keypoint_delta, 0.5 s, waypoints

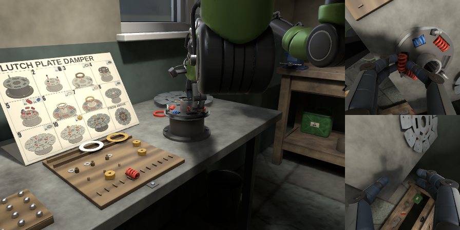R 280 198 1045, -16 79 59, -20 -61 76, 60, tips 0 -39 145, 12 38 146, -12 38 146. L 64 242 807, -2 100 5, -30 -6 95, 15, tips 0 15 145, 12 -17 147, -12 -16 147. Base. Camera 347, 0 32 95, 100 1 0

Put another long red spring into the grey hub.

R500501502501502496499497503t500500499i500500500m500500500 L501504496502499495493499523t500494498i500506498m500508497 B500500500
